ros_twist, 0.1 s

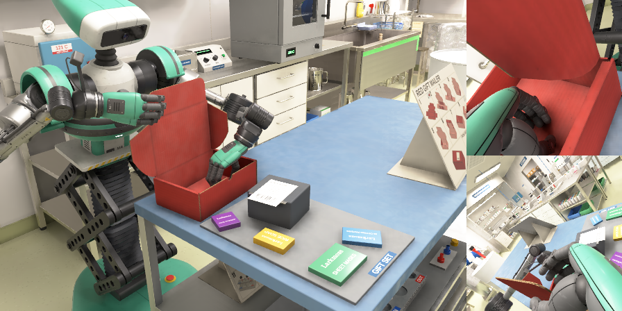R 411 -89 1139, -30 93 -20, 95 29 -6, 34, tips 15 22 124, 21 72 125, 4 71 125, -12 71 122, -27 73 109. L 498 65 866, 0 0 -100, 46 89 0, 18, tips 16 -31 122, 21 -63 124, 4 -66 124, -13 -70 121, -27 -72 109. Base. Camera 1279 -708 1424, -64 66 -39, 73 68 -3

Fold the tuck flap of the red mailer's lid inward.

right_twist: {linear: {x: 0.001, y: 0.040, z: -0.002}, angular: {x: -0.02, y: 0.04, z: 0.01}}
right_gripper: {position: 0.028}
right_thumb: {thumb_x: 0.000, thumb_y: 0.000, thumb_z: 0.000}
right_index: {index_x: 0.000, index_y: -0.018, index_z: 0.000}
right_middle: {middle_x: 0.000, middle_y: -0.013, middle_z: 0.000}
right_ring: {ring_x: 0.000, ring_y: -0.019, ring_z: 0.000}
right_little: {little_x: 0.000, little_y: -0.014, little_z: 0.000}
left_twist: {linear: {x: 0.000, y: 0.000, z: 0.000}, angular: {x: 0.00, y: 0.00, z: 0.00}}
left_gripper: {position: 0.028}
left_thumb: {thumb_x: 0.000, thumb_y: 0.000, thumb_z: 0.000}
left_index: {index_x: 0.000, index_y: 0.000, index_z: 0.000}
left_middle: {middle_x: 0.000, middle_y: 0.000, middle_z: 0.000}
left_ring: {ring_x: 0.000, ring_y: 0.000, ring_z: 0.000}
left_little: {little_x: 0.000, little_y: 0.000, little_z: 0.000}
cmd_vel: {linear: {x: 0.000, y: 0.000}, angular: {z: 0.00}}
